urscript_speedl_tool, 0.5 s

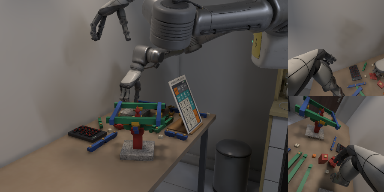R -55 399 1216, 5 100 6, -65 8 -76, 36, tips 15 28 133, 25 82 135, 7 78 134, -11 43 70. L -115 87 1027, 0 100 0, 97 0 -26, 104, tips 9 10 133, 25 -112 135, 6 -113 135, -11 -113 131. Base. Camera 1288, 0 29 96, 100 0 0

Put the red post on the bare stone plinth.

speedl(in_tool([0.053, 0.051, -0.005, -0.09, -0.03, -0.67]), a=5) # right
rq_move(139) # right
set_thumb([0.000, 0.000, 0.000]) # right
set_index([0.000, 0.000, 0.000]) # right
set_middle([0.000, 0.000, 0.000]) # right
set_ring([0.000, 0.000, 0.000]) # right
speedl(in_tool([0.000, 0.000, 0.000, 0.00, 0.00, 0.00]), a=5) # left
rq_move(0) # left
set_thumb([0.000, 0.000, 0.000]) # left
set_index([0.000, 0.000, 0.000]) # left
set_middle([0.000, 0.000, 0.000]) # left
set_ring([0.000, 0.000, 0.000]) # left
set_base([0.000, 0.000, 0.000])
